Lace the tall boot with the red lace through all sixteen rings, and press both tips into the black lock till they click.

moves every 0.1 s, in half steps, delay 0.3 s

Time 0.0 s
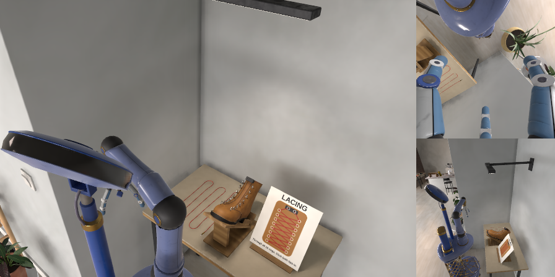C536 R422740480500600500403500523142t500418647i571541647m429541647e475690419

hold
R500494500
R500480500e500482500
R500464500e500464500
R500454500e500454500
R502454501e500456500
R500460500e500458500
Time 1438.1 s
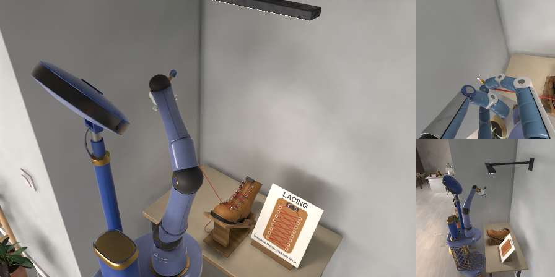C536 R454665554488555582551575457013t500527599i508503633m492502634e486682445

R462414483533490510500
R463416485530488511500e488500488
R465418486530488511500e488498492
R470434489525492509500
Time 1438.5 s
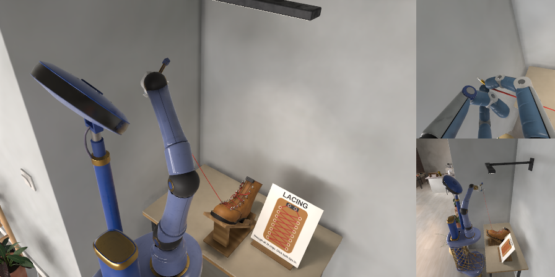C536 R445646551478534592547586480013t500527599i508503633m492502634e484683442

R479454493517494506500
R490476498509496504500
R496492500
R500500500502500501500
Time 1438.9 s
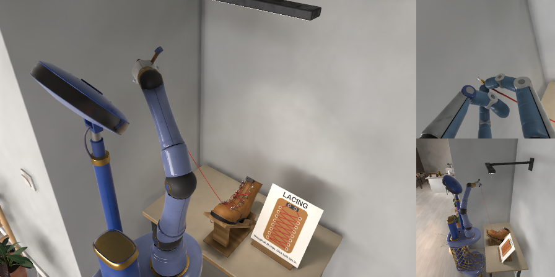C536 R440632548472518594543590496013t500527599i508503633m492502634e481682442

hold
R500500500
hold
hold
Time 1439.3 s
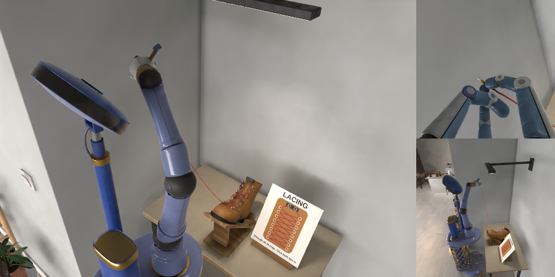C536 R439630548470515594542591499013t500527599i508503633m492502634e482682442

hold
hold
hold
hold
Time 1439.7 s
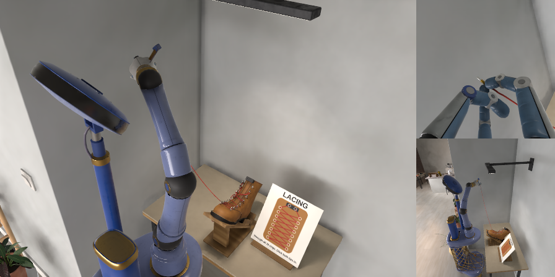C536 R438630548470515594542591499013t500527599i508503633m492502634e482682442

hold
hold
hold
hold
R493480490505496502500
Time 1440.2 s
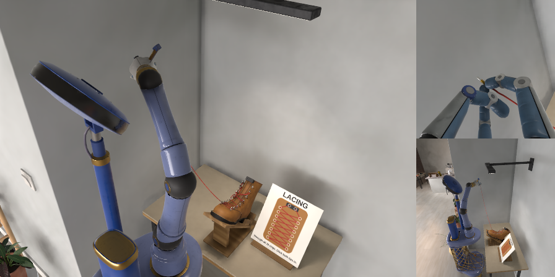C536 R439630548470515594542591499013t500527599i508503633m492502634e482682442

R484460477514492504500
R479448469519490506500
R476444465518488508500e494502489
R476440465520486509500e493500492
R474438464521486507500
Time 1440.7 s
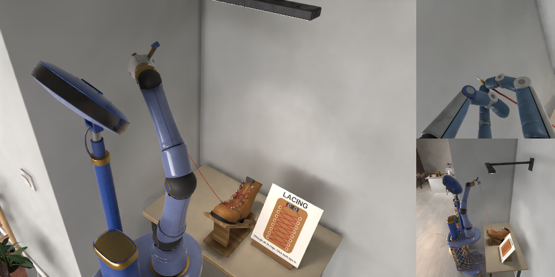C536 R436623544466506594539592508013t500527599i508503633m492502634e482682441

R474440464521488507500
R474440464523488508500
R474438464522486510500
R477438463520486509500
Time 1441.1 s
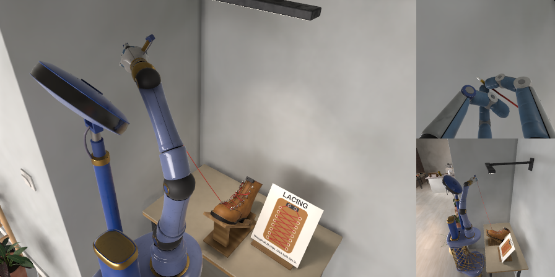C536 R430610536457491590533591525013t500527599i508503633m492502634e481682440

R479440460520486509500
R480442456520486509500
R484444453518484508500
R485446451518482508500
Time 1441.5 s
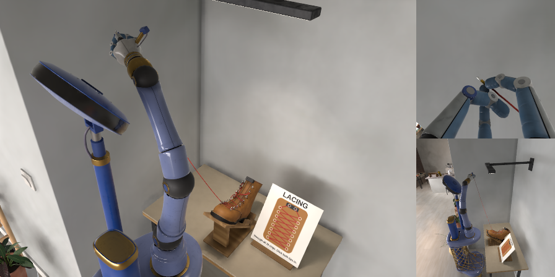C536 R425597528450475583524588541013t500527599i508503633m492502634e480682442

R485448450518484508500
R486448448516484507500
R487446446516482509500e499496522
R487450450516484509500e496496524
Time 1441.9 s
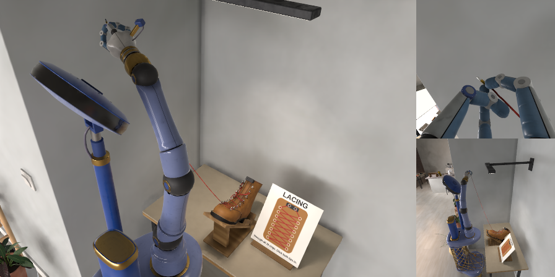C536 R421583516442461571513582555013t500527599i508503633m492502634e480681444

R488456458515486507500e493496521
R489466466511490505500e491496516
R495480482507494503500e494498508
R501492494
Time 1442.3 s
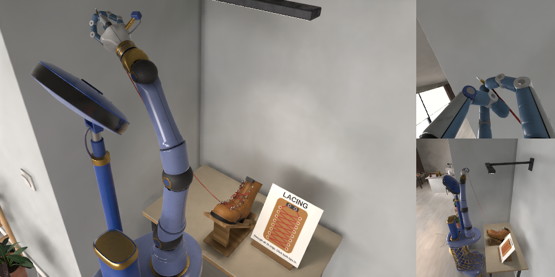C536 R418573505437451561502577564013t500527599i508503633m492502634e478680449

hold
hold
hold
R500500500
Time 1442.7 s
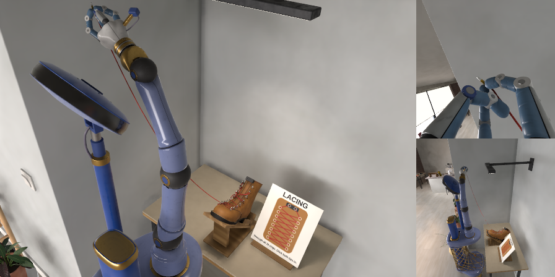C536 R418571504437449559500575566013t500527599i508503633m492502634e477680450

hold
hold
hold
R500500500
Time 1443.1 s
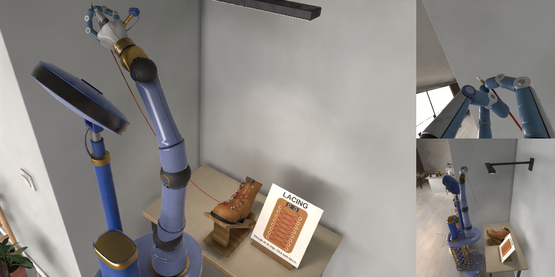C536 R418571504437449558500575566013t500527599i508503633m492502634e477680450

hold
hold
hold
hold
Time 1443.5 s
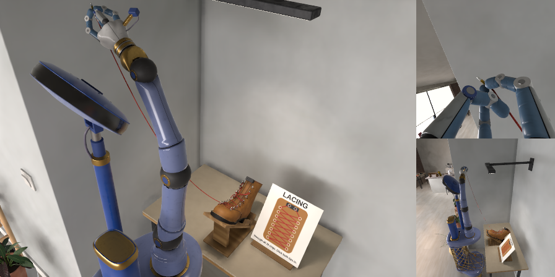C536 R418571504437449558500575566013t500527599i508503633m492502634e477680450

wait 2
R498490490507498503500
R496482479513496506500
R496478474516496509500
R496478474516496509500
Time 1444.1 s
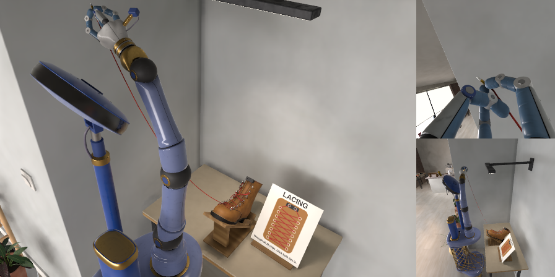C536 R418571504437449558500575566013t500527599i508503633m492502634e478680450

R494478473518496508500
R495478472518496508500
R494478473518496508500
R494476473518496508500
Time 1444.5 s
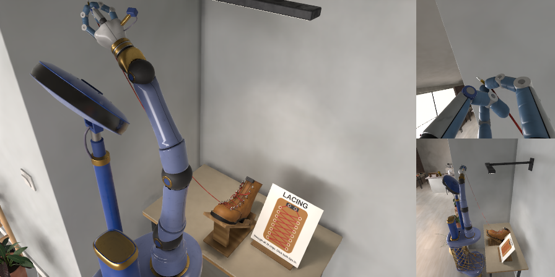C536 R417566497439438549493565575013t500527599i508503633m492502634e479681449

R494476475516496507500
R494476473516496507500
R496478474516496507500
R496482479515498507500
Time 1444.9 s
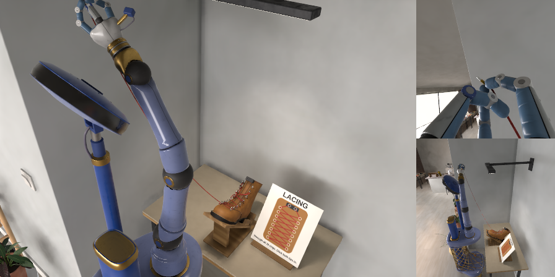C536 R416561492441430540489556582013t500527599i508503633m492502634e479680451

R497490488509498504500
hold
hold
hold
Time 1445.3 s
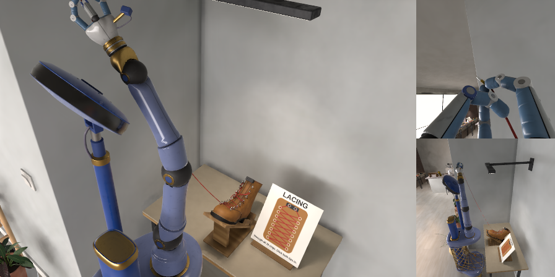C536 R415557487444423531485547587013t500527599i508503633m492502634e478680453

hold
hold
hold
hold
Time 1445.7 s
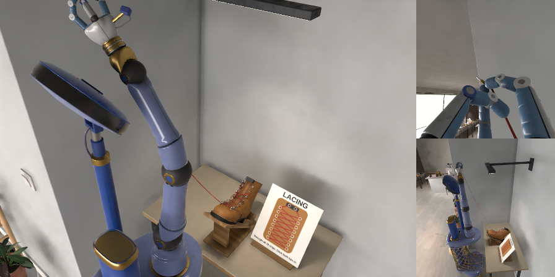C536 R415557487444423530484546587013t500527599i508503633m492502634e478680453

hold
hold
hold
hold
hold
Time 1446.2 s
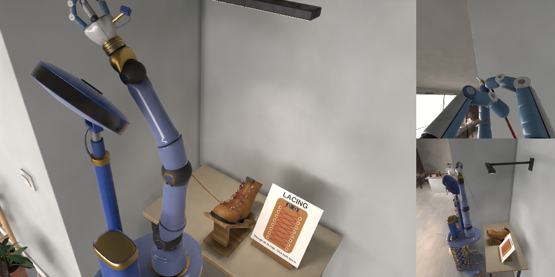C536 R415557487444423530484546587013t500527599i508503633m492502634e478680453

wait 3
R504516520489504495500
R509532539476506489500
R514548557464508484500
R514556567457510478500
R511550560470516473500
